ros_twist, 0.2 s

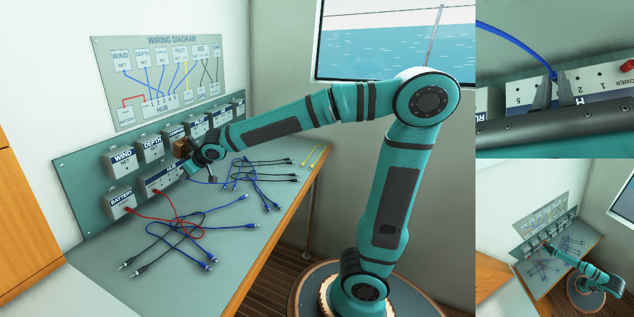R 711 107 67, 71 0 -71, 0 100 -1, 11. Camera 107 696 531, 47 -76 -44, -86 -51 -4

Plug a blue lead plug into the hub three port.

twist: {linear: {x: 0.004, y: -0.003, z: 0.000}, angular: {x: 0.00, y: 0.00, z: 0.00}}
gripper: {position: 0.000}
